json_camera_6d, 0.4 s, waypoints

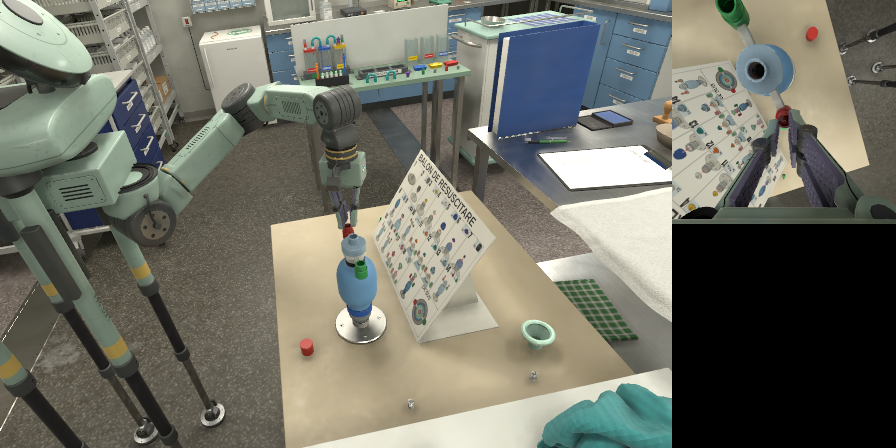R 26 -14 911, 10 82 57, -96 -7 27, 12. Base. Camera 767, -10 -82 -57
{"arm": {"position": [0.026, -0.014, 0.911], "rotation": [-0.263, 0.571, -0.778, -0.960, -0.073, 0.271], "gripper": 0.012}, "base": [0.000, 0.000, 0.000]}

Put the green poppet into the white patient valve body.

{"arm": {"position": [0.026, -0.013, 0.911], "rotation": [-0.263, 0.571, -0.777, -0.960, -0.074, 0.270], "gripper": 0.026}, "base": [0.000, 0.000, 0.000]}
